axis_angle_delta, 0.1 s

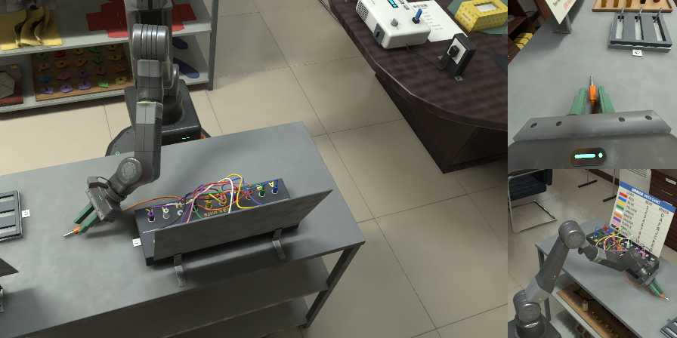R 619 -355 27, 20 -76 -62, -97 -25 0, 23. Base. Camera 1375 -250 1232, -54 29 -79, 33 94 12

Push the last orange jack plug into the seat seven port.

position: 0.0 0.0 -0.8
base: 0.0 0.0 0.0
